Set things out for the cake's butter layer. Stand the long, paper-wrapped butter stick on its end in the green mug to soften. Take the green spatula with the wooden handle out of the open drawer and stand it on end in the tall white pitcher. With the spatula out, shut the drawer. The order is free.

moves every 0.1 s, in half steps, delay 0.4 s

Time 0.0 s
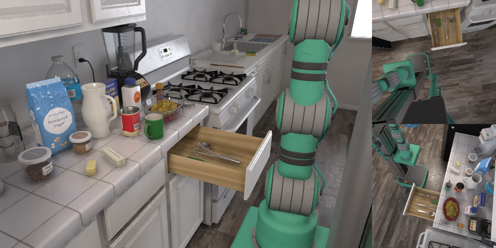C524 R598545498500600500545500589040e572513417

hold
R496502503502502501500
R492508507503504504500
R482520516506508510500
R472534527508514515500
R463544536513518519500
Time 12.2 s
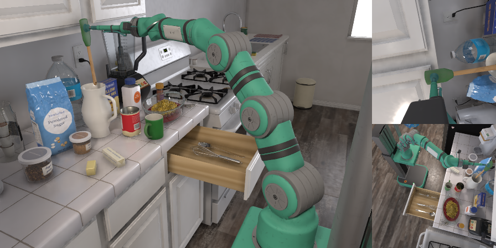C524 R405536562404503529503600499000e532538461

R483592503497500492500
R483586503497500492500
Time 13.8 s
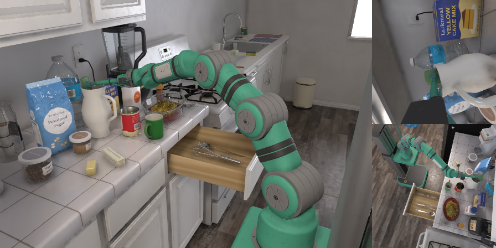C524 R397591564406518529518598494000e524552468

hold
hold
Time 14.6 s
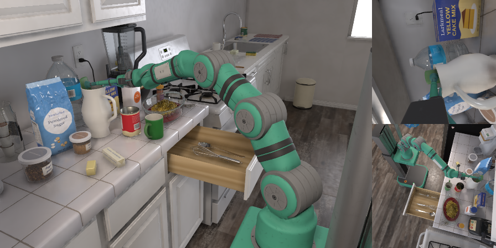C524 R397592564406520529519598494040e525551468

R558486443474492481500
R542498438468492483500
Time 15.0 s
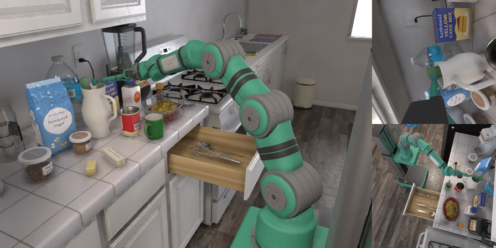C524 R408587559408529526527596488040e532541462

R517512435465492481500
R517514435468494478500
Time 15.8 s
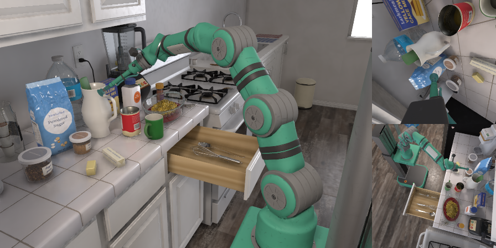C524 R419592532421561498554569451040e535533456

R508540473493508463500
R509542476497510463500
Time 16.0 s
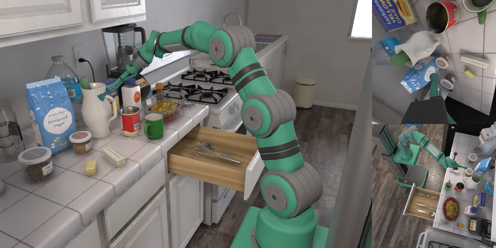C524 R420597527429570495561558446040e533533455

R508542479497512463500
R507542481497512463500
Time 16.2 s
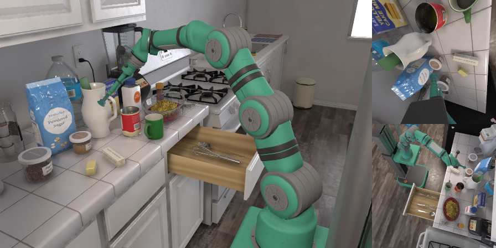C524 R421601523439579494566547441040e530534455

R507544481500512462500
R506542478502512463500
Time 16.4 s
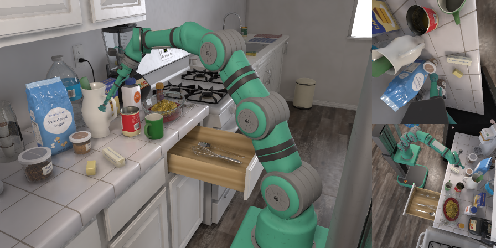C524 R422606521450586494570537438040e526536454

R506544478502512463500
R507542481501512465500
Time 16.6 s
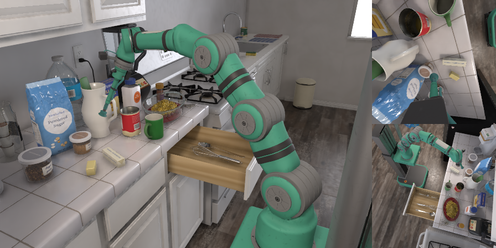C524 R423611519462592495571526435040e521540455

R507538481501510470500
R507526486502508477500
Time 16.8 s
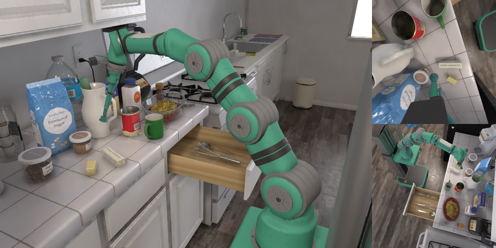C524 R423616517475597498571517431040e515544455

R504514491502504486500
R504506495501502494500
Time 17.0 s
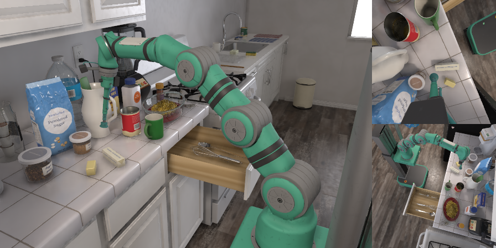C524 R424621514488599499569508428040e509550456

hold
hold
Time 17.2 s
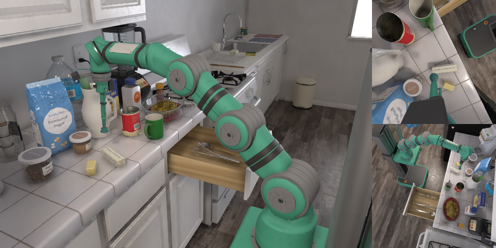C524 R424624513497600500567502426040e504555456

R500498500
hold
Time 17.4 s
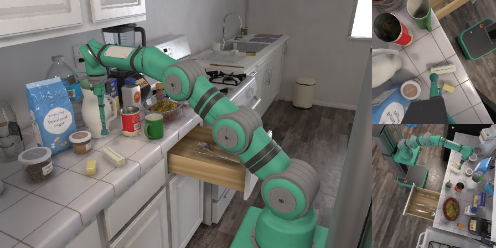C524 R424625512500600500567500425040e502556456

hold
hold
hold
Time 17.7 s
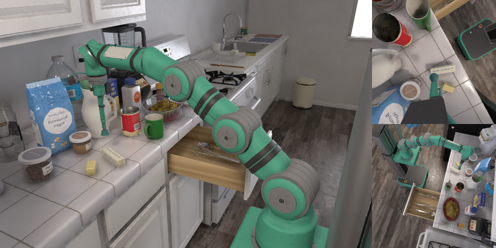C524 R424625512500600500567500425040e502557456

hold
R504498500
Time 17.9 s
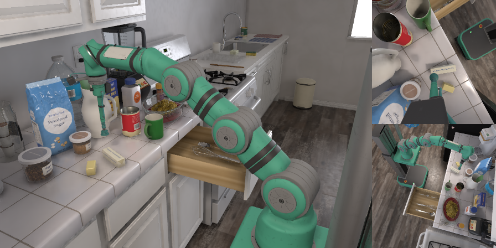C524 R424625513500600500567500425040e502557456

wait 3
R503504499
R504516497
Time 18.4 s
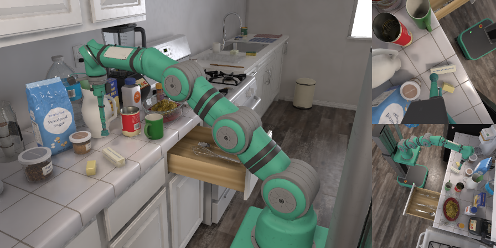C524 R424625513500600500567500425040e502556456

R504534497
R504548497501500498460
R504550497
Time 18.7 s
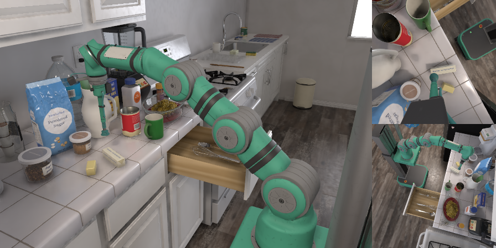C524 R424625513500600500567500425040e503556456

R504546497
R503532499
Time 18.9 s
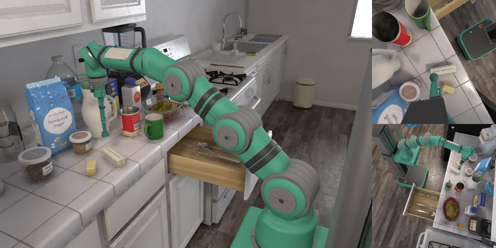C524 R425628512500600500567500425040e503556456

R503522499
R503514499
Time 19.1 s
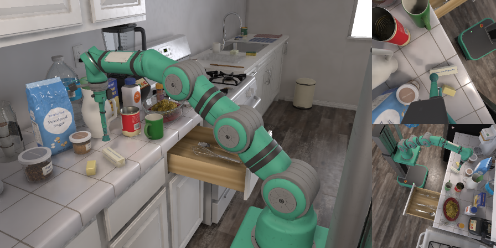C524 R425634512501600500567500425040e502556456

R503510499
R500504500
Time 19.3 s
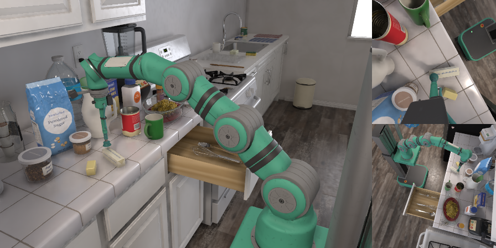C524 R425639512501600500567499425000e502557456

R499504502
hold
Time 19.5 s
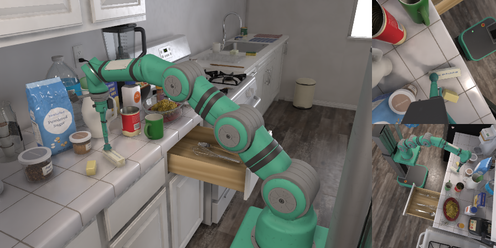C524 R425642512501600500567500425000e502557456

hold
R499492502
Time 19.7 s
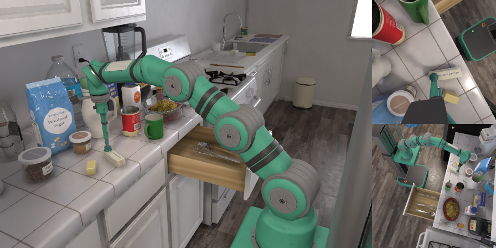C524 R425642512501600500567500425000e502557456

R499478502499498502500
R503452504498498508500
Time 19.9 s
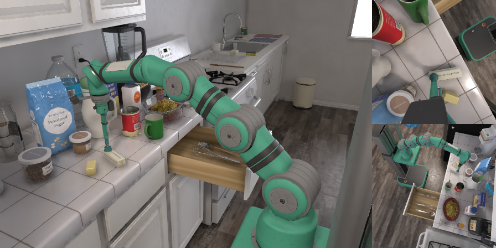C524 R425642512500600500567500425000e503557456

R507434508498496514500
R513428515498492523500
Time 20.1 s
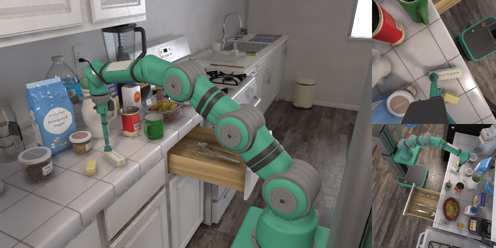C524 R425642512500600500567500425000e503557456

R519436520499490530500
R521444521497488534500
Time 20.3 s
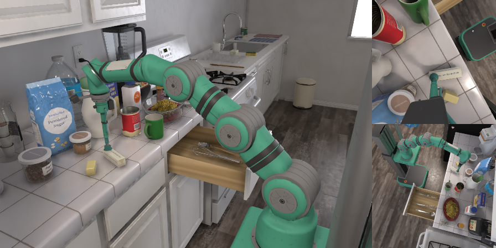C524 R425639512499600500567501426000e504554455

R521450521499488535500
R520456523500488533500
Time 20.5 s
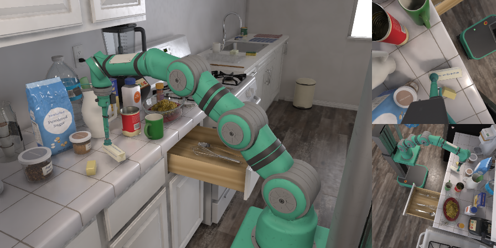C524 R426631513492600500569505427000e510548455

R520454523502488534500
R520456523502488534500
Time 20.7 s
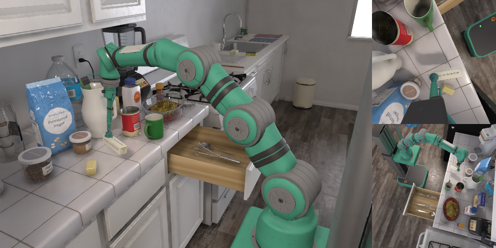C524 R429625515480598499570514430000e518541453

R520454523502488534500
R520456523504490533500
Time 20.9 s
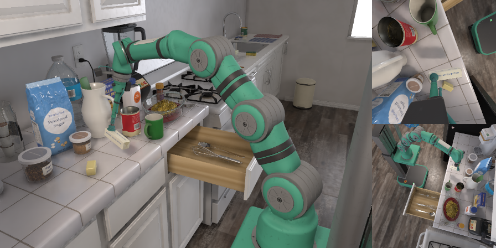C524 R431620517467594497571523433000e526536452

R520456523506490534500
R524458525506490534500
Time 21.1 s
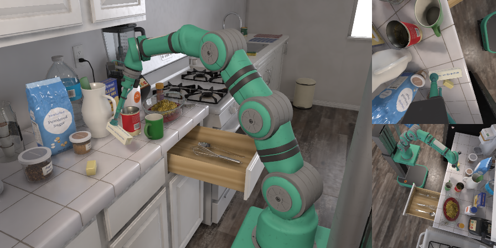C524 R434615520455589496570533437000e532532451

R525462527506492534500
R528468529511494534500
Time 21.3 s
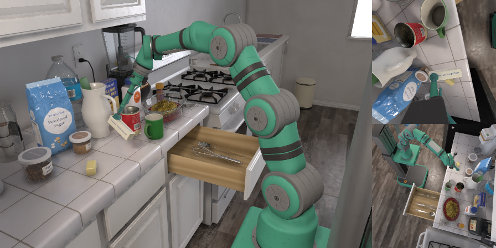C524 R436610522444583495568543440000e537530451

R531470532515494534500
R534476536519496531500
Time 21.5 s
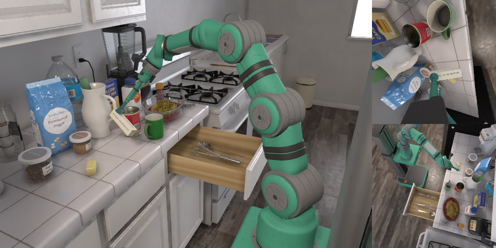C524 R439605525434575495564553444000e542528450

R535482539519498529500
R538488540523502526500
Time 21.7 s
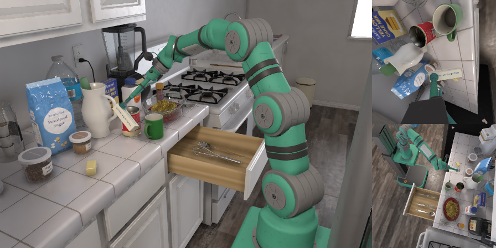C524 R442601528425566495558562447000e546528451

R541494539526504525500
R541496539528506524500e522500504
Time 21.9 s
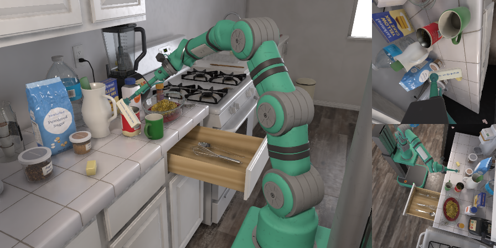C524 R446598532417556497550572452000e549528451

R540498541530508521500e521502508
R540500541529508518500e517506510
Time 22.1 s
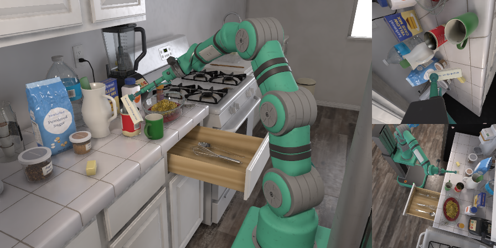C524 R450596536411546501542581458000e552528452

R538500540529508518500e516512514
R536496537527510517500e513512515
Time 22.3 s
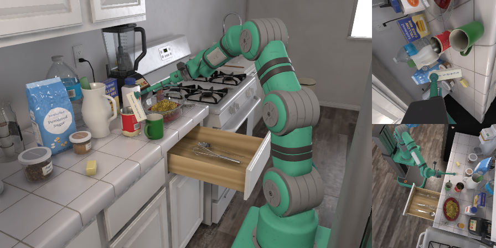C524 R455595541407537507533588466000e554528452

R531498532524510514500
R522498524520508509500
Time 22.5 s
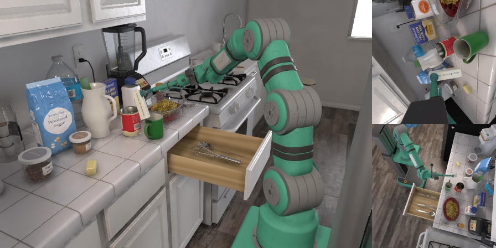C524 R460595545405529514525594476000e556529454

R513498515513506506500
R504500506
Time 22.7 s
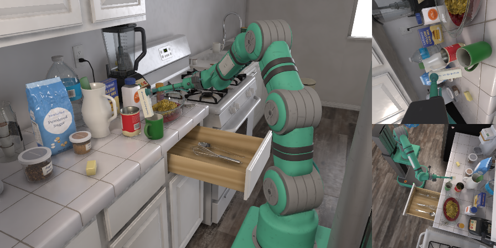C524 R465595550404520519518597485000e558531456

hold
hold
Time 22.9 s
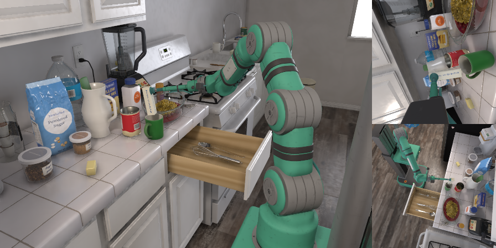C524 R468595553404514524513599493000e558532457

hold
hold
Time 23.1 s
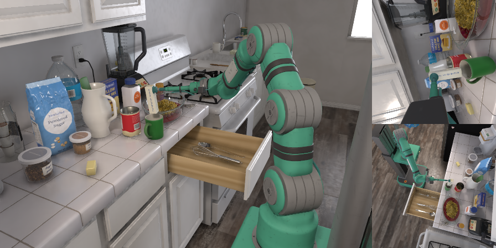C524 R469595555404511527510599497000e559532457

hold
R495500497
R490500498
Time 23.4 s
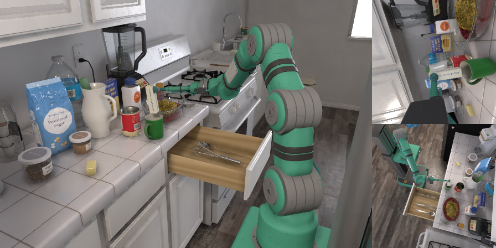C524 R470595555404511527511599497000e559532457

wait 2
R498500499
hold
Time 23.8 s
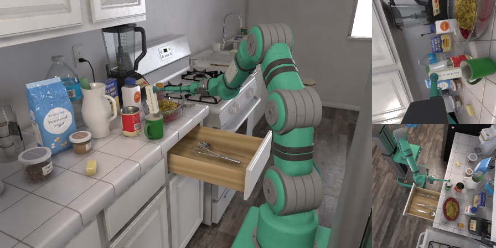C524 R469595554404511527511599497000e558532457

R498504499
R497512501502498501500
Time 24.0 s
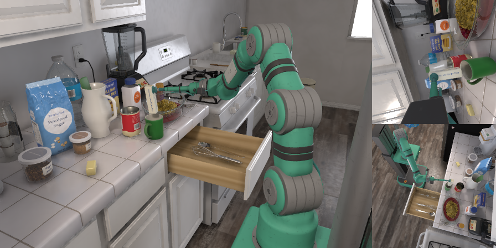C524 R469595554404511527511599497000e558532457

R497526501
R498544499501500503500
R500560500500502504500
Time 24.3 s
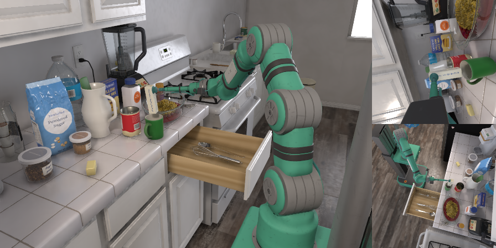C524 R469595554404511527511599497000e558532457

R500572500500500504500
R500572500503500504500
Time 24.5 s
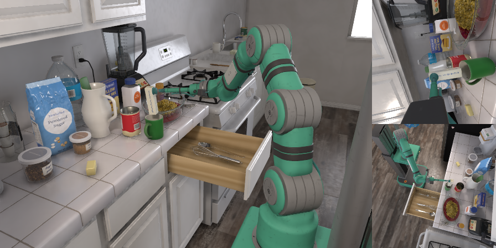C524 R469598555404511526510599498000e558534459

R500562500503500504500
R498548499
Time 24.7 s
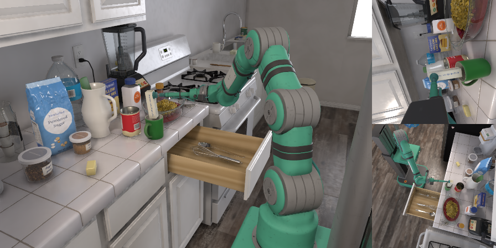C524 R469605555404509526509600498000e557537462

R498532499
R498522499
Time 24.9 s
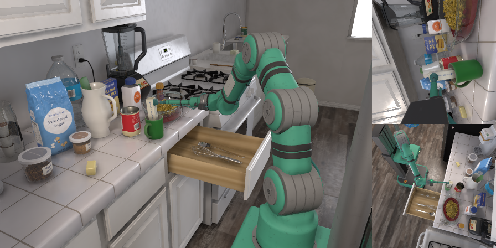C524 R469613555404507526507600498000e557541467

R498516499
R497512501
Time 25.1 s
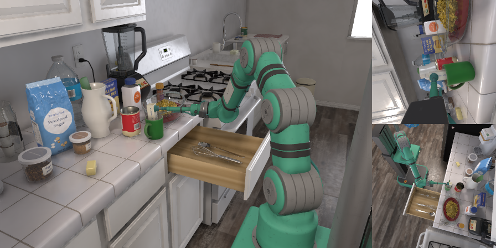C524 R469618555404506526506600499000e556544470

hold
R498502499500500500530
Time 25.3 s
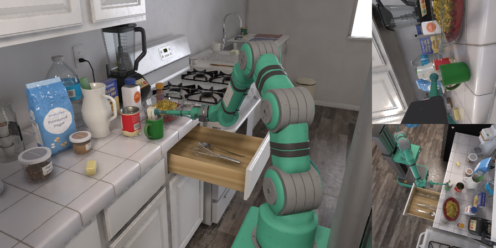C524 R469621555404506526506600499000e556546471

hold
R496502498
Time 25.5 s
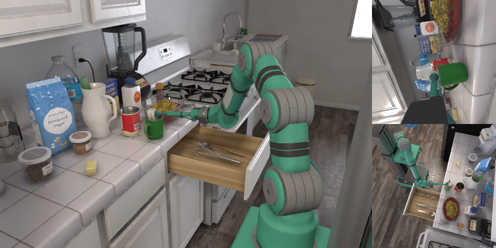C524 R469622555404506526506600499000e556547472

hold
hold
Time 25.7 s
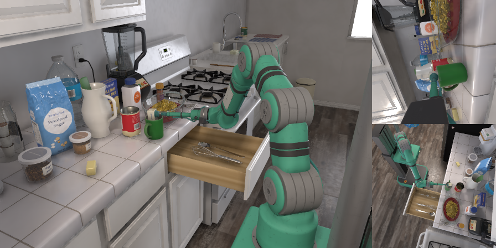C524 R469623555404506526506600499000e556547472

hold
hold
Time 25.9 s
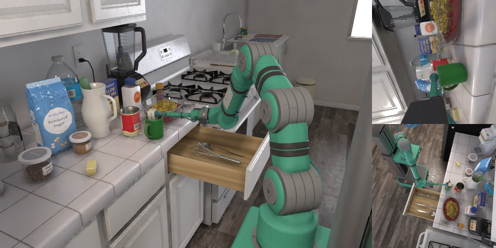C524 R469623555404506526506600499040e556547472

hold
hold
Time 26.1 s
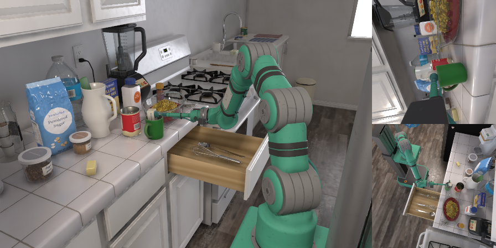C524 R469623555404506526506600499040e556547472

hold
R503498499
hold
R503498499
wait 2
